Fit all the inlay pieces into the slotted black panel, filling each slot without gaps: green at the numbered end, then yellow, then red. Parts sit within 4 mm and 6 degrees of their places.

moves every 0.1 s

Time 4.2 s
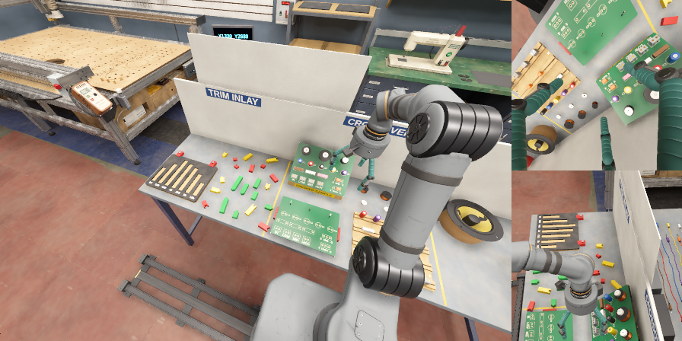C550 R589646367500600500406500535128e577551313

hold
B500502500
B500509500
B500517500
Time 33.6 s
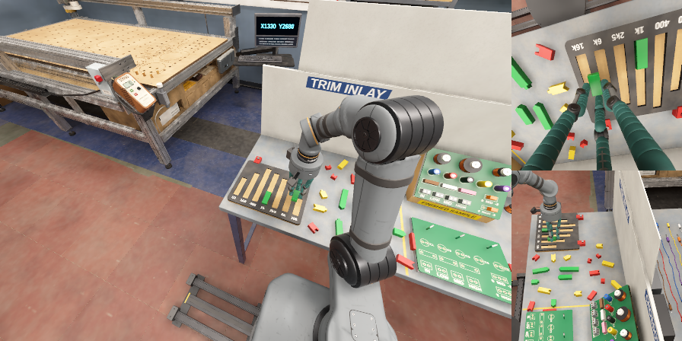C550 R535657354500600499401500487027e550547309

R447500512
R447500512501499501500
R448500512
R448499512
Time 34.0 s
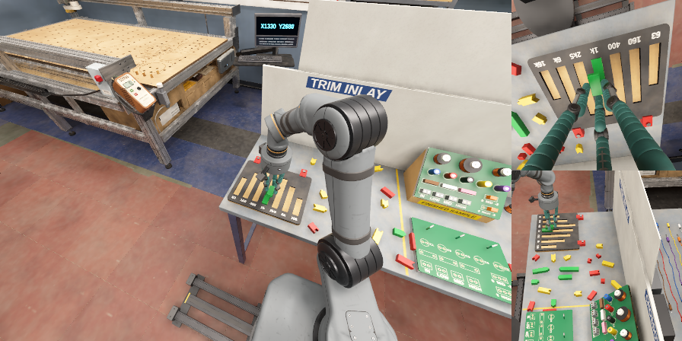C550 R512657359500600499401499486027e536550315

R447500512500499500500
R448500512
R451500511
R457500510501500501500
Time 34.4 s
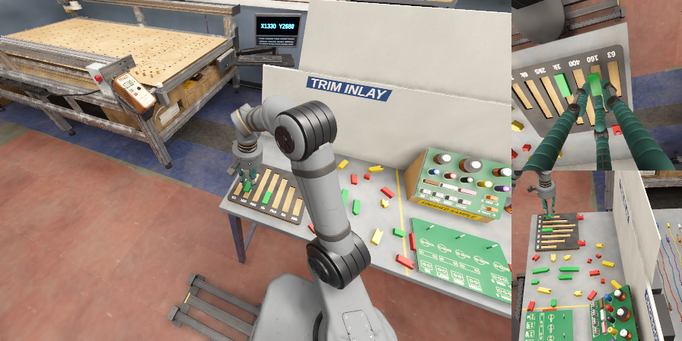C550 R489657364500600499401500485027e521556320

R467502507
R478504505
R489505503
R496506502
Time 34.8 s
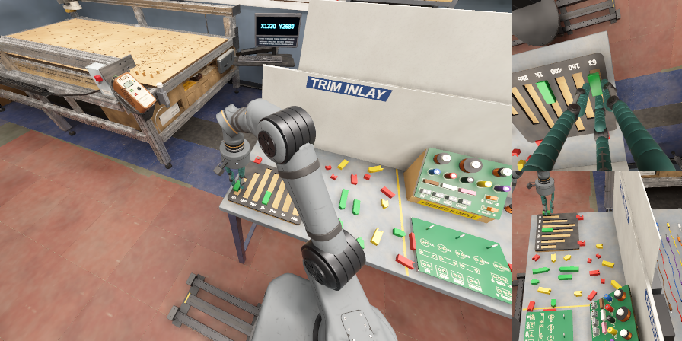C550 R481659366500600499401500485027e513561323

R499505501
hold
hold
R500500500
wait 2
R500501500500500501500
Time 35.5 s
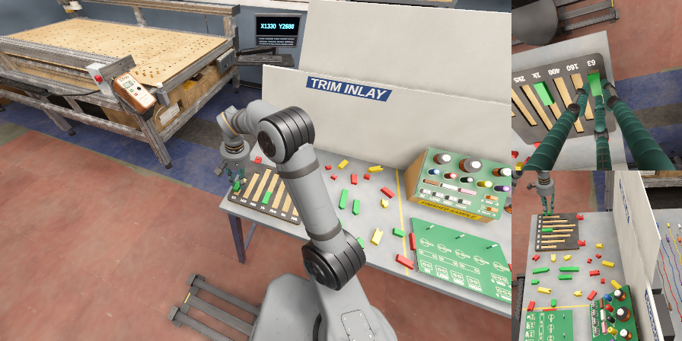C550 R480660366499600500401499485027e513561323

R500501500499500501500
R501503500
R500505500
R500507499
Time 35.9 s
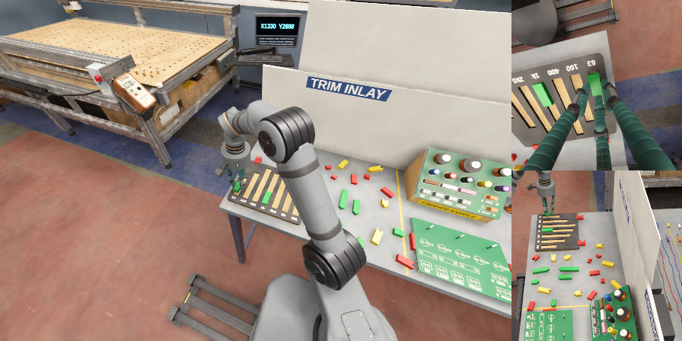C550 R481661366498600499401498485027e513562324

R500508500
R500508500
R500507500
R500504500
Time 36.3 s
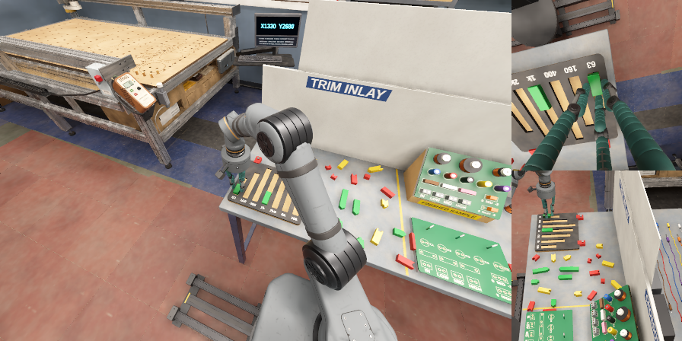C550 R481665366498600499401498485027e513563325

R500502499
R499501498
hold
hold
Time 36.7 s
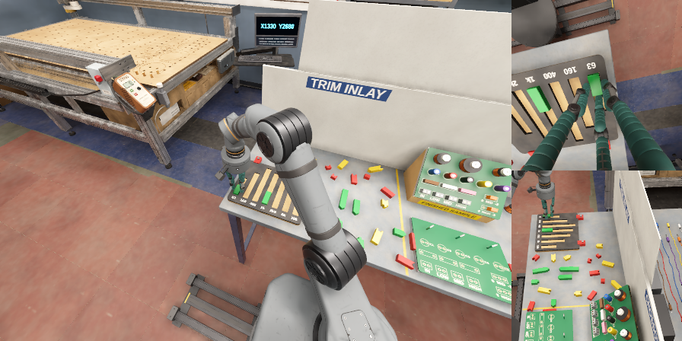C550 R480665366498600499401498485027e512563325

hold
R500500499500500500505
hold
hold
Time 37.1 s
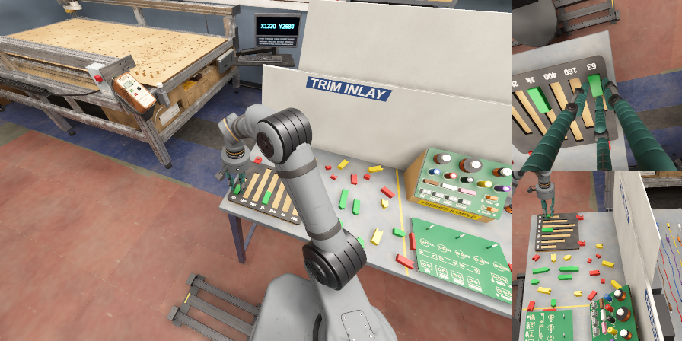C550 R480665365499600499401498485032e512563325

hold
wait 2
R500496500
R500491500
R500486500
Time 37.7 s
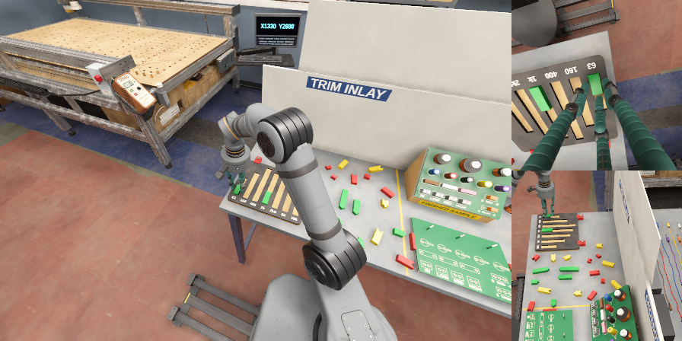C550 R480663366498600499401498485032e513562324

R503484499
R512489494
R522495489500500500508
R534498483500499500500
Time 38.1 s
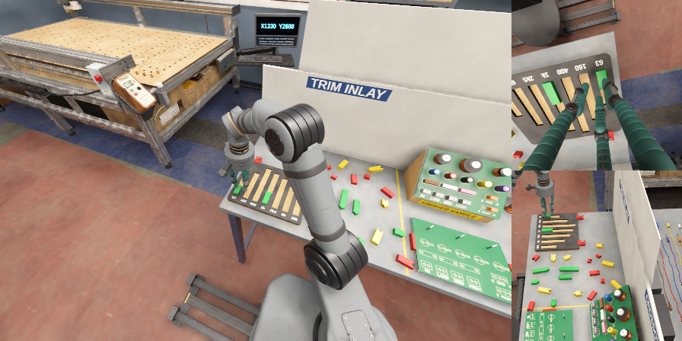C550 R485658363498600499401498485032e518558321

R543499479
R546500477499499500500
R547500477499499500500
R547500477
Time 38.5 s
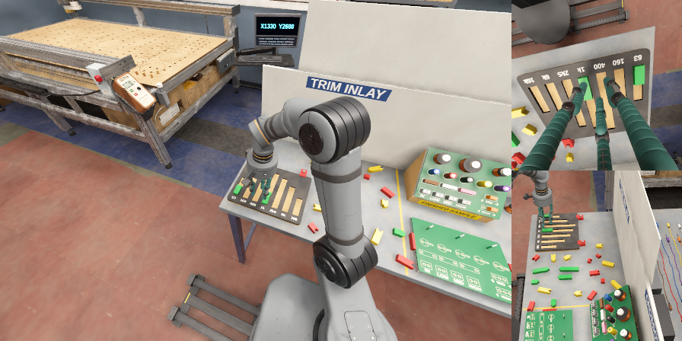C550 R505658354498600500401498483040e532550313

R547500476499499499500
R547500476499498499500
R547500477
R547500477499499499500
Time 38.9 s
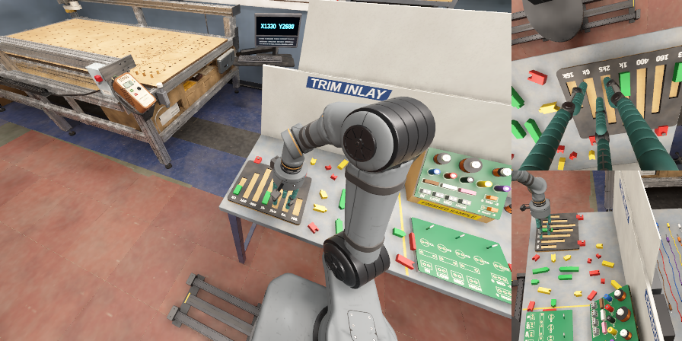C550 R526658343498600500402498482040e546545303

R547500477
R547500477500499499500
R547501477500499499500
R547500476499499499500e530497478
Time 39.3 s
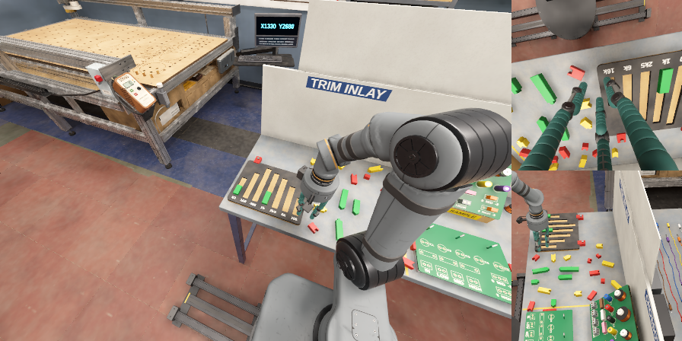C550 R547658333498600500402498480040e559543292

R547500477499499499500e534498478
R547500477e534499478
R547500477500499500500e533500477
R547500477e531500476
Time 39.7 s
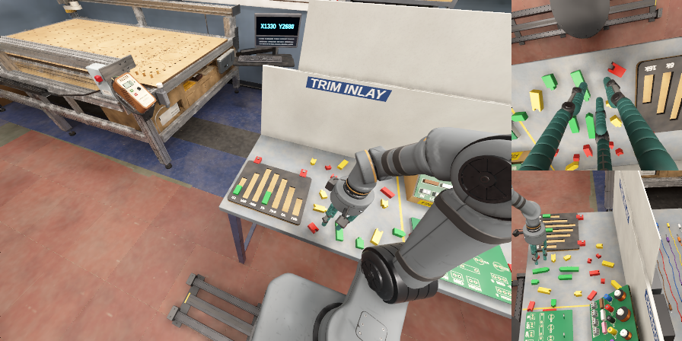C550 R568658323499600500402499478040e574542282

R546501477499499499500e529501477
R541502480499499499500e524502482
R535504483e519502487
R524506489e513502493
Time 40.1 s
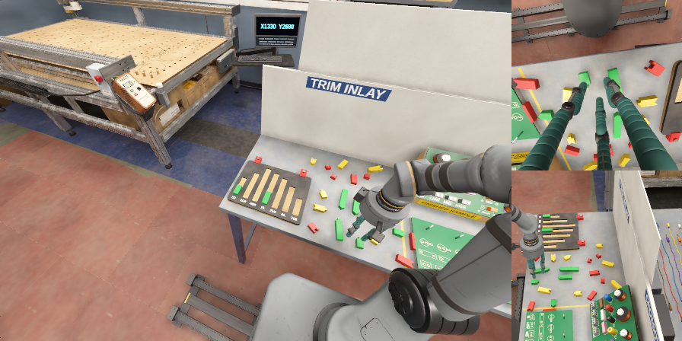C550 R586659314499600500403499477040e585543273

R515506493e509502497
R507504497
R502502499
R500501500
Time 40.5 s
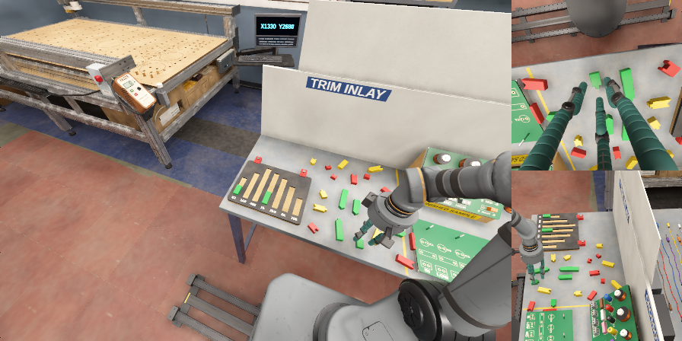C550 R590661312499600499403499477040e587543273

hold
hold
R500502500
R500504500
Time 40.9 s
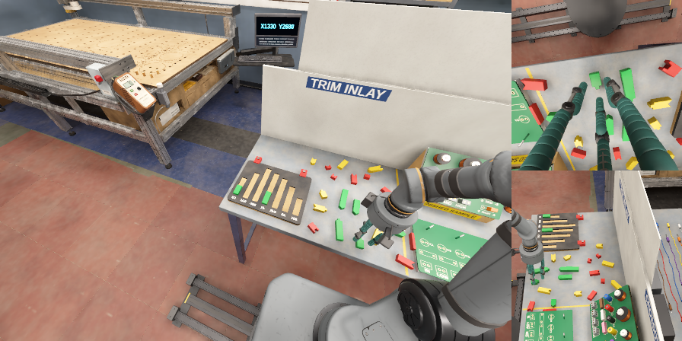C550 R590662312499600499403499477040e587544273

R500507500500501500500e503503503
R500510500e504505504
R500510499
R500508500
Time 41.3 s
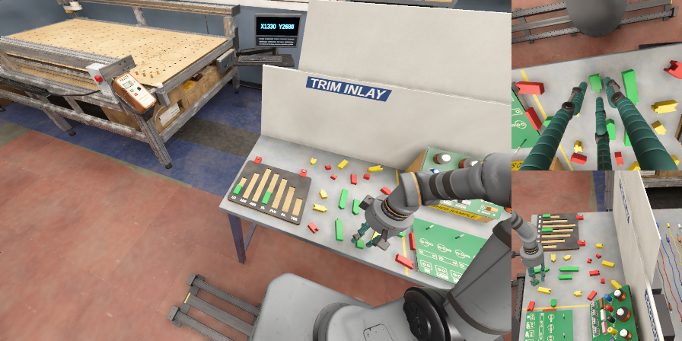C550 R590666312499600499402499478040e588545276

R500506500
R500503500
hold
hold
R500500500500500500484
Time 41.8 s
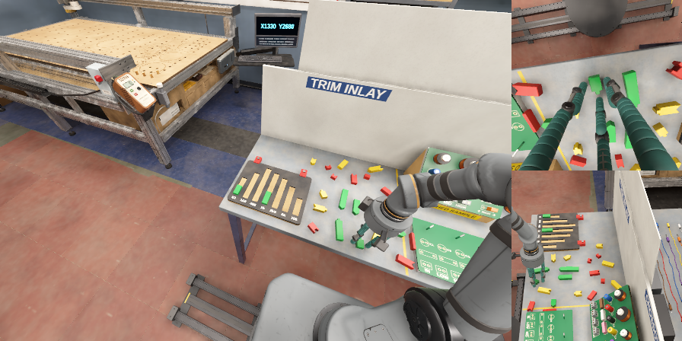C550 R590667312499600499402499478040e589546277

R500500500
hold
hold
hold
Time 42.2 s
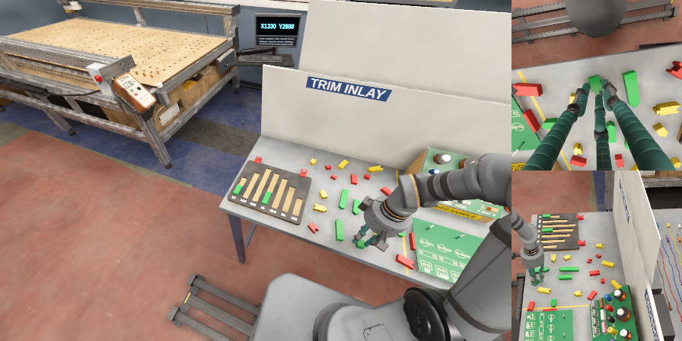C550 R590667312499600499402499478027e589546277

hold
R500499500
R500496500
R500491500e501499489
R500485500e501498484
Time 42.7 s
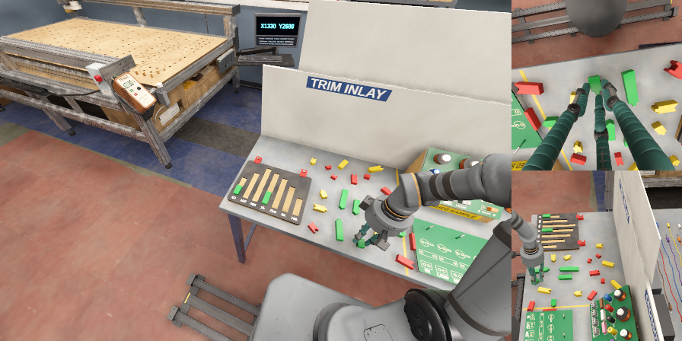C550 R590665312499600499402499478027e589545274

R500485499e501499485
R500490500e500498490
R500495500
hold
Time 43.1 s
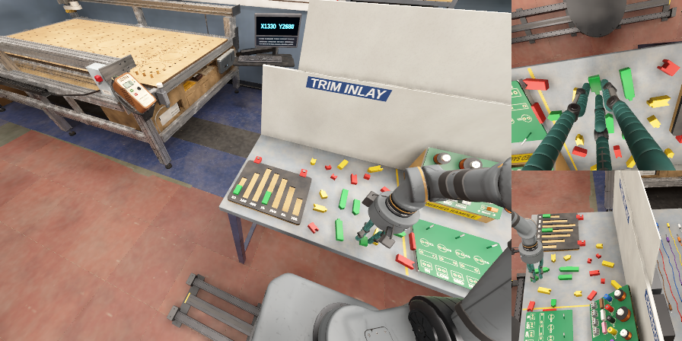C550 R590660312499600499402499478027e589545270

hold
hold
R496497502
R490495505
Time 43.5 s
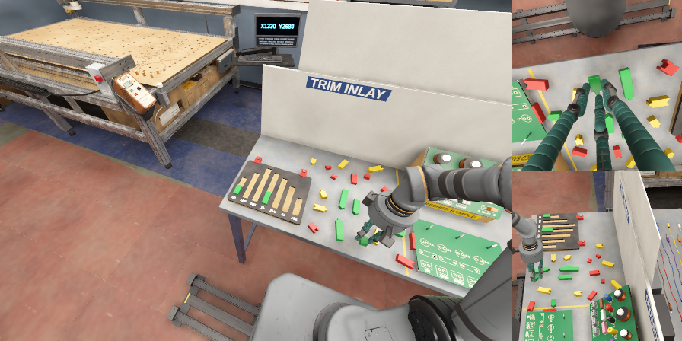C550 R589660312499600499402499478027e588544270

R478493512500501500500
R465492518
R456495522
R452498523500501500500
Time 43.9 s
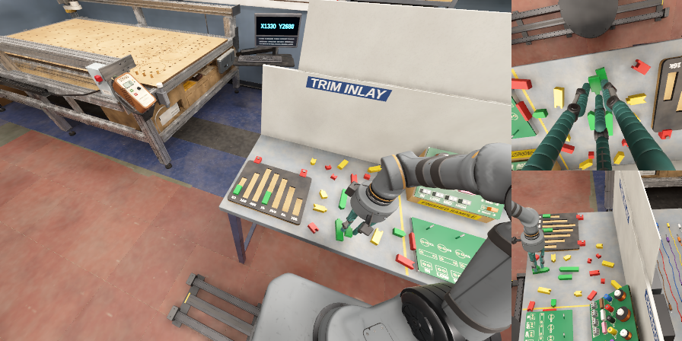C550 R575657319500600499402499479027e583544275

R451499524
R452500524
R451500524501501501500
R451500524
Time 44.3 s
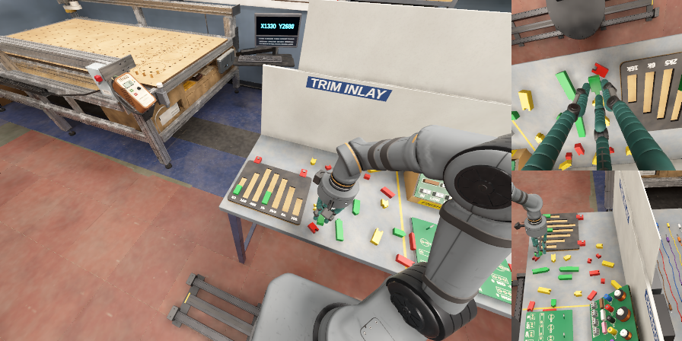C550 R554657330500600499402500481027e573546287

R452500524500501501500
R452500524
R452500525
R451500524501501501500
